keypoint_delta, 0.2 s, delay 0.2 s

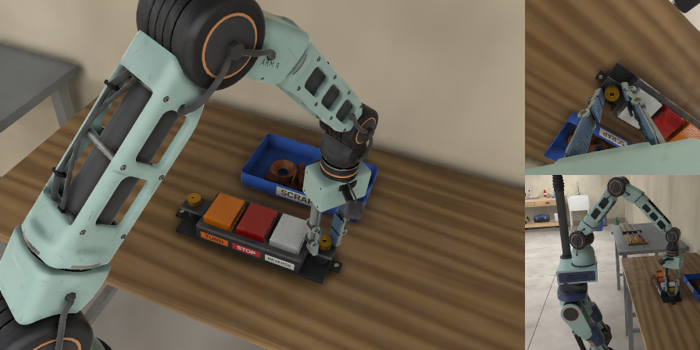R 147 727 606, 0 100 0, -89 0 -46, 38. Base. Camera 1660, 3 68 73, 100 -4 0

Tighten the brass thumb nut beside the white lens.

R500500499457499531544500470 B500500500
